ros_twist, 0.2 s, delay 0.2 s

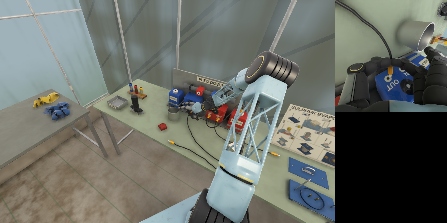R 750 -333 919, 58 26 -77, 64 44 63, 0, tips 0 -11 158, 30 94 176, 0 7 161, -30 95 176. Base. Head -23 41. Camera 18 169 1704, 70 -30 -65, -39 -92 0

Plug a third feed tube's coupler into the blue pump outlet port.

twist: {linear: {x: 0.002, y: -0.003, z: -0.001}, angular: {x: 0.00, y: 0.00, z: 0.00}}
gripper: {position: 0.000}
thumb: {thumb_x: 0.000, thumb_y: -0.025, thumb_z: 0.023}
index: {index_x: 0.000, index_y: -0.029, index_z: 0.012}
middle: {middle_x: 0.000, middle_y: 0.029, middle_z: 0.039}
ring: {ring_x: 0.000, ring_y: -0.032, ring_z: 0.012}
cmd_vel: {linear: {x: 0.000, y: 0.000}, angular: {z: 0.00}}
head: {pan: 0.00, tilt: 0.00}
